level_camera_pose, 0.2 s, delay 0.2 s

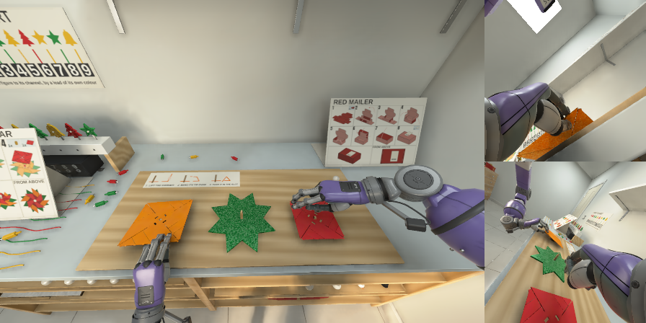R 203 408 255, -33 94 8, -91 -34 23, 12, tips 27 78 96, 24 105 124, 6 106 125, -10 40 66. L -213 460 198, -11 14 98, 2 99 -14, 0, tips 15 -41 124, 23 -54 125, 6 -53 125, -10 -40 64. Base. Head 0 41. Camera 513, 0 65 76, 100 0 0
R551602314467594508409466523012t500500500i500500500m500500500r500500500 L447615300489514598502599486000t500500500i500500500m500500500r500500500 B500500500 E500500

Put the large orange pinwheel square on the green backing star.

R551602314467594508409466523013i499500500r500500501 L452603299502514599499599486000t502484493i499507497m500508496r500500496
